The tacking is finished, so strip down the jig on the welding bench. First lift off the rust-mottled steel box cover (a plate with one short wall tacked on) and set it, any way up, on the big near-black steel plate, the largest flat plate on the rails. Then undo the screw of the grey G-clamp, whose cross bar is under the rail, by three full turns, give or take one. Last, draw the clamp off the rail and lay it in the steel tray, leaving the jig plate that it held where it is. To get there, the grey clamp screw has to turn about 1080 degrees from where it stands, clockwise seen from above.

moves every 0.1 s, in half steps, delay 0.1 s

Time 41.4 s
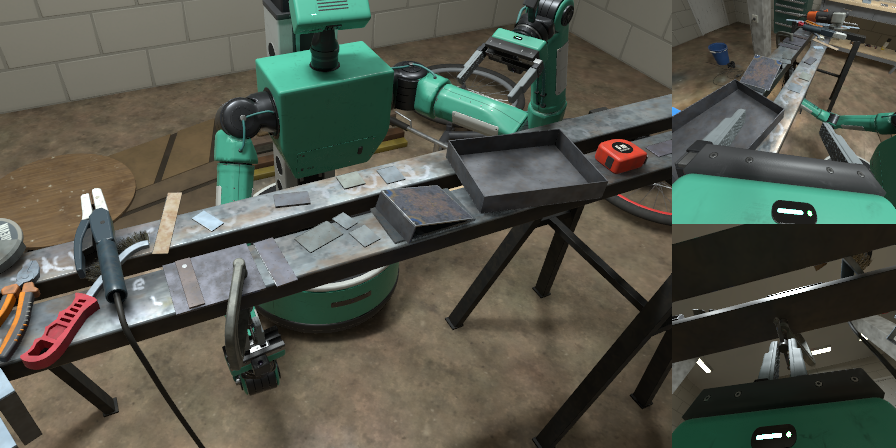C541 R464703414502402482406505465014e434772510 L573634506438548438433508574110e629695561

R503496511498620520500e552512515
R503496511498620520500
R503496511498618520500
R503498511498618522500 L499498502
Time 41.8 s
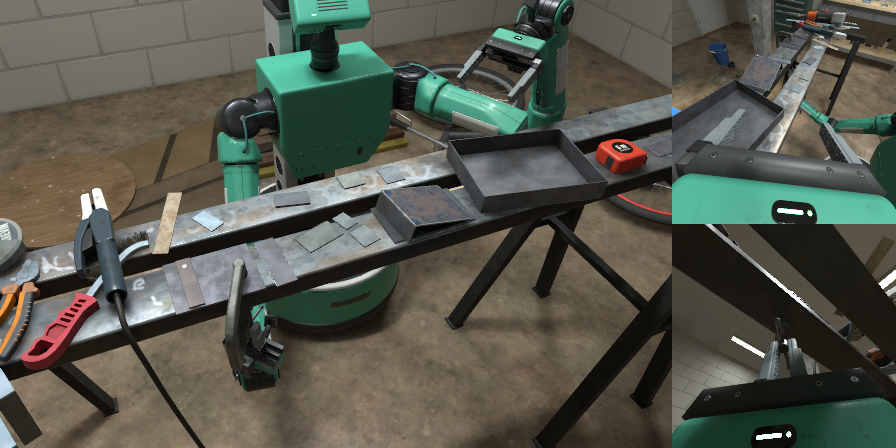C541 R464703414501402480414489550014e443775514 L573634506438548438433508574110e629695561

R503498511498618522500
R504498509498618522500
R506498510498618522500
R506500510497618524500
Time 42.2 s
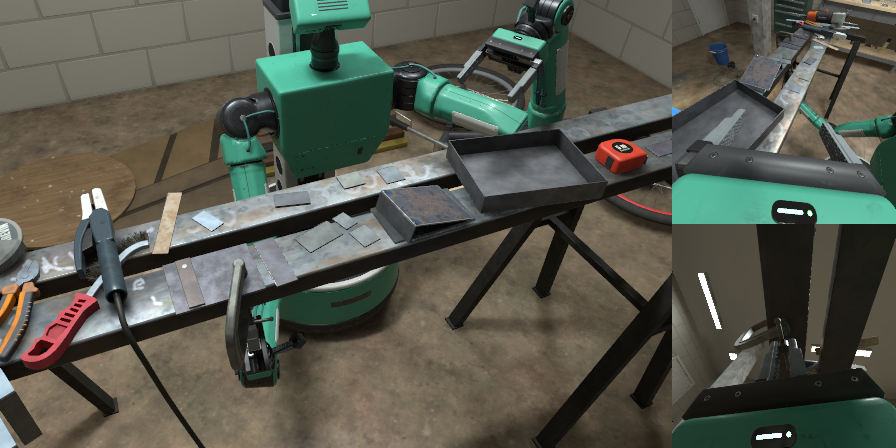C541 R464703415501402479485479597014e455775517 L573634506438548438433508574110e629695561

R504500509497616524500
R504500507497618524500
R504500507499618525500
R502500507499618525500
